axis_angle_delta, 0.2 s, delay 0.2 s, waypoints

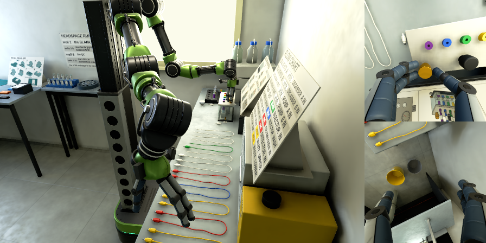R 342 -879 322, 17 -27 -95, 91 -33 26, 126, tips 0 -75 146, 12 74 147, -12 74 147. L 563 206 157, 0 -1 -100, 33 94 -1, 27, tips 0 23 145, 12 -21 146, -12 -20 146. Base. Camera 458 -1247 757, -13 87 -47, 99 13 -3

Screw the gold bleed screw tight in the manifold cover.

right position: 0.0 0.0 0.1
left position: 0.0 0.2 0.0; rotation: 0.02 0.01 1.00 32.5; gripper: 3.0; thumb: 0.0 0.0 0.0; index: 0.0 -0.1 0.0; middle: 0.0 -0.2 0.0
base: 0.0 0.0 0.0
